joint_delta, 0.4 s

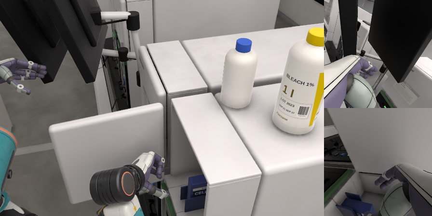R joints 41 89 34 120 100 -106 -27, 273 -423 1483, 49 -50 -72, 72 69 1, 59, tips 15 10 122, 24 84 123, 6 85 123, -8 31 78, -18 32 69. L joints 130 35 -45 115 -93 100 -44, 299 16 1643, 36 -83 -42, -92 -40 0, 93, tips 15 10 122, 21 -103 119, 4 -105 123, -13 -106 119, -28 -102 98. Torso joints 527. Camera -200 -714 2166, 67 41 -62, 51 -86 -1

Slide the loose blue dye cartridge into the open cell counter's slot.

R504512502501515502509501t500500500i500501500m500500500r500500500l500501501
